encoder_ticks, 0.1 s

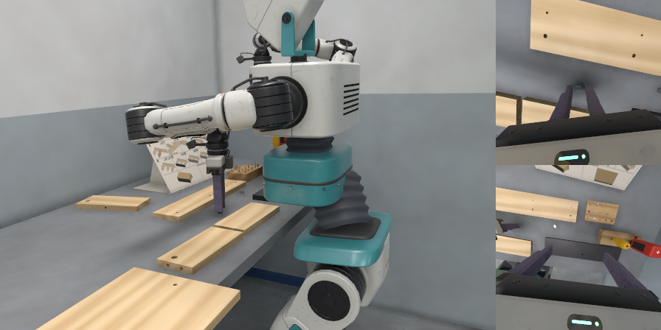R joints -8 114 30 113 -60 99 -147, 343 -375 286, 0 0 -100, 0 -100 0, 128. L joints 82 9 -96 104 -99 85 -64, 341 -29 24, 0 1 -100, 34 -94 -1, 30. Torso joints 315. Base. Camera -290 1016 420, 44 -87 -21, -89 -45 -3
1957,3342,2387,3330,1366,3171,375,128,2982,2146,951,3234,917,3015,1323,30,315,0,0,2048

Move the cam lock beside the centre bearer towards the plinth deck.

1957,3342,2387,3330,1366,3171,375,128,2972,2145,941,3230,905,3006,1322,30,315,0,0,2048
